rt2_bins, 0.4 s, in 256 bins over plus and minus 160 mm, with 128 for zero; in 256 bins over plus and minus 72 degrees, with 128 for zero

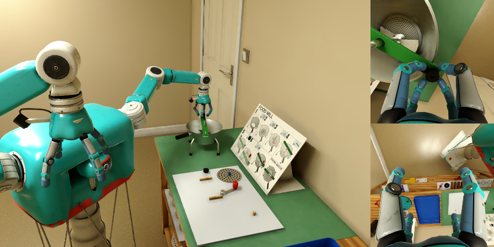R 411 -236 497, 0 0 -100, 0 100 0, 126, tips 0 -73 123, 72 0 123, 0 72 123, -72 0 123. L 71 804 165, 0 0 -100, -91 -42 0, 37, tips 0 25 123, 24 0 123, 0 -25 123, -24 0 123. Base. Camera 892 -527 830, -53 74 -42, 82 58 0

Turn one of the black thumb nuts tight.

0 128 128 128 128 128 128 0 128 128 128 128 128 128 128 128 128 128 128 128 128 128 128 128 128 143 206 128 122 128 122 128 128 128 133 128 133 128 128 128 128 128
